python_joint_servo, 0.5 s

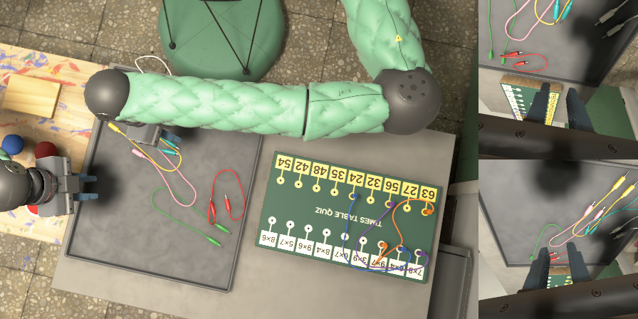R joints 102 56 -100 108 -67 72 130, 743 -234 197, -4 39 -92, -99 -12 -1, 26. L joints 98 17 -93 113 -89 113 -11, 619 -53 198, 13 44 -89, -96 28 0, 26. Torso joints 577. Base. Camera 801 85 1137, -13 0 -99, 0 100 0
right.servo_j([1.782, 0.986, -1.744, 1.878, -1.167, 1.258, 2.277])
right.gripper.move(0.026)
left.servo_j([1.704, 0.288, -1.619, 1.968, -1.555, 1.972, -0.190])
left.gripper.move(0.026)
torso.move(0.577)
base.move(0.000, 0.000, 0.000)

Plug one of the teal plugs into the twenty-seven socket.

right.servo_j([1.686, 1.106, -1.805, 1.975, -1.270, 0.947, 2.526])
left.servo_j([1.874, 0.031, -2.026, 1.896, -1.574, 1.731, -0.223])
torso.move(0.579)
